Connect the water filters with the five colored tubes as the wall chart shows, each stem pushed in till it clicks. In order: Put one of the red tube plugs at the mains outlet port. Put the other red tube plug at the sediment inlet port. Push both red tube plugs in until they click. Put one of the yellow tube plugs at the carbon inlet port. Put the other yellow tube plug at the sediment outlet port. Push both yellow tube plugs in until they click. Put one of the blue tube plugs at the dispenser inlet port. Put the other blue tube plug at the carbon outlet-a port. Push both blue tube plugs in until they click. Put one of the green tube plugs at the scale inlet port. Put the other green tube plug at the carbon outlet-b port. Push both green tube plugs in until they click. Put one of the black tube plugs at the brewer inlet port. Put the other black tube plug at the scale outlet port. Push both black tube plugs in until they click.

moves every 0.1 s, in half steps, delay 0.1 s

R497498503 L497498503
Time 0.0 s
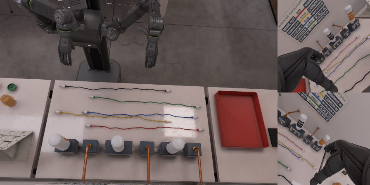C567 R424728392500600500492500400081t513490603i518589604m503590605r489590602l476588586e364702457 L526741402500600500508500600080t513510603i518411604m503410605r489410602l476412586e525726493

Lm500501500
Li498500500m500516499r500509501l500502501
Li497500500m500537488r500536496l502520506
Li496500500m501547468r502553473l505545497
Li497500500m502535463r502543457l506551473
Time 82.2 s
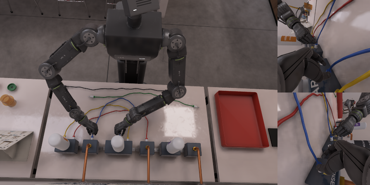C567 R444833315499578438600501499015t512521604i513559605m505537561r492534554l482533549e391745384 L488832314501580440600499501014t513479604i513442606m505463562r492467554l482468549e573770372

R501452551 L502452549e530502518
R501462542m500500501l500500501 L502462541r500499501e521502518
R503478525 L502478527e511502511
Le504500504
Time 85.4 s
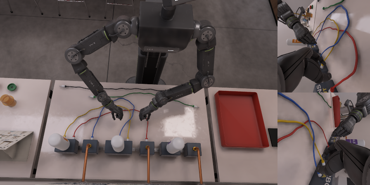C567 R483825338499578438600500498016t513520604i513559606m505537562r492534555l482533550e425739404 L529825337502580440600499502015t513480604i513442606m505463563r492466555l482468550e618771391

R471500533500530500500 L563500522500474500500
R465498541500538500500 L578500529497466500500
R460498544500544500500 L589500531497460500500
R457500544499544501500 L592502531499458499500
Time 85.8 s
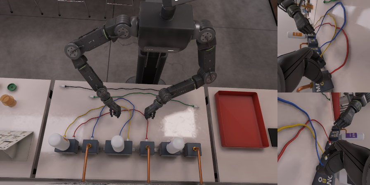C567 R477825344486579440597500478016t513520604i513559606m505537562r492534555l482533550e424741416 L541825342513580441598500521015t513480604i513441606m505463563r492466555l482468550e624773403

R455500543499544501500 L594502530499458499500
R454500542499544501500 L592502529499458499500
R455500543499546501500 L594502530499460499500
R455500543499546501500 L594500530499460499500
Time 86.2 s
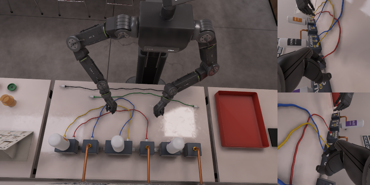C567 R468826351470579446588500452016t513520604i513559606m505537562r492534555l482533550e424743430 L558825347527580446590499544015t513480604i513441606m505463563r492466555l482468550e630774417

R457500544497546500500 L594500530499458499500
R457500544499544501500 L594500530499458499500e526486562
R458500543499544501500 L594502530499458499500e526484556
R457500542499544501500 L594502530499458499500
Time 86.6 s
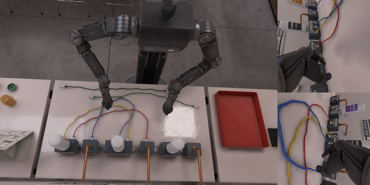C567 R459826359457579456572500430016t513520604i513559606m505537562r492534555l482533550e426743440 L575826352540580455576499565015t513480604i513441606m505463563r492466555l482468550e635771428

R457500542500546500500 L592502529499458499500
R455500543500546500500 L595502529499458499500
R455502543500546500500 L595502529499458499500
R457502542499544501500 L595502529499458499500
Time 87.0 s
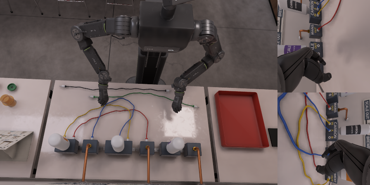C567 R451826367447579469550500413016t513520604i513559606m505537562r492534555l482533550e428743447 L592826358550580465557500582015t513480604i513441606m505463563r492466555l482468550e639768437

R457502542499544501500 L592502529499458499500
R457502542500544503500 L592502529500460497500e517478531
R457504539500546500500 L594504527500460497500e519478527
R458510537500546500500 L594506527500458497500e516480524
